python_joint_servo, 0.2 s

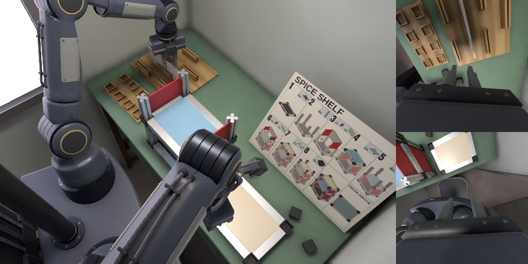R joints -55 -6 -23 103 -19 93 33, 304 -171 1144, 0 0 -100, 0 -100 0, 42. L joints 20 22 -6 91 -19 60 71, 439 426 947, 0 0 -100, 100 -5 0, 26. Torso joints 496. Base. Camera 211 -342 1746, 22 49 -85, 92 -40 0
right.servo_j([-0.956, -0.097, -0.401, 1.804, -0.328, 1.616, 0.572])
right.gripper.move(0.042)
left.servo_j([0.344, 0.383, -0.098, 1.582, -0.325, 1.052, 1.233])
left.gripper.move(0.026)
torso.move(0.496)
base.move(0.000, 0.000, 0.000)

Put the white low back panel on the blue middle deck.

left.servo_j([0.374, 0.455, -0.132, 1.516, -0.291, 1.018, 1.326])
